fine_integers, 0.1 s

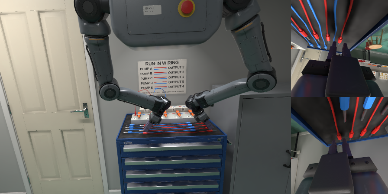R 333 -322 40, 5 -57 -82, 100 4 3, 21. L 335 87 39, 3 57 -82, -100 1 -3, 21. Base. Camera -547 59 463, 97 2 -23, 1 -100 -5
33277,-32196,3958,18306,18901,-5455,2063,33475,8660,3861,-18614,18657,5554,2140,0,0,0

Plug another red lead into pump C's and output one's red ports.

33286,-32192,3863,18306,18901,-5457,2063,33476,8655,3814,-18615,18656,5550,2140,5,7,1
